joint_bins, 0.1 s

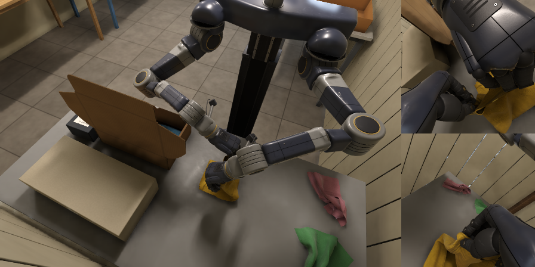R joints 35 61 -81 101 89 -60 -35, 399 41 922, 0 23 -97, 0 97 23, 0, tips 15 38 124, 22 52 126, 3 48 125, -13 47 122, -27 49 109. L joints 23 90 -96 73 108 -66 -44, 514 42 913, 0 23 -97, 0 97 23, 0, tips 14 -41 125, 22 -50 126, 4 -52 125, -12 -47 122, -27 -49 109. Torso joints 550. Base. Camera 848 81 1642, -55 -21 -81, -40 92 4

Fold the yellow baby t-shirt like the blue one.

135 122 126 128 131 128 119 0 128 128 128 128 128 128 128 128 128 128 128 128 128 128 128 122 128 126 125 126 128 131 0 128 128 128 128 128 128 128 128 128 128 128 128 128 128 128 129 128 128 128
